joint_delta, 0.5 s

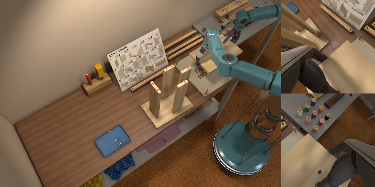R joints 74 20 -90 71 -106 84 -30, 513 -109 1072, 7 53 -85, -12 -84 -53, 96, tips 15 -12 123, 21 105 124, 4 106 125. L joints 79 15 -98 59 -99 78 -51, 542 107 1075, -6 -52 -85, -11 -84 53, 96, tips 15 12 123, 21 -108 123, 4 -108 125. Torso joints 535. Base. Camera 27 1111 2397, 39 -33 -86, -68 -74 -2

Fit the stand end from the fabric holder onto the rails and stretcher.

R491489503488508476493492t500500500i499481504m500476502 L486488512489510487493494t500500500i500501500m501536499 T550 B500500500
